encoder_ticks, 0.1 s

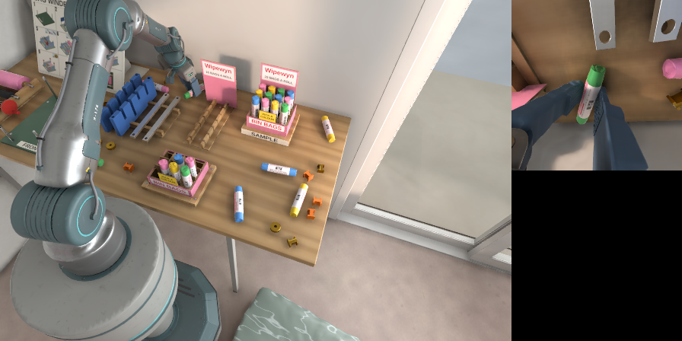R joints -11 54 77 -14 37 46, 739 100 17, 23 -10 -97, 42 91 0, 22. Torso joints 124. Base. Camera -125 -458 827, 57 18 -80, 33 -94 2
1923,2664,2923,1890,2475,2572,22,124,0,0,2048

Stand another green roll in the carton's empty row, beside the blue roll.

1923,2660,2920,1892,2481,2570,20,124,0,0,2048
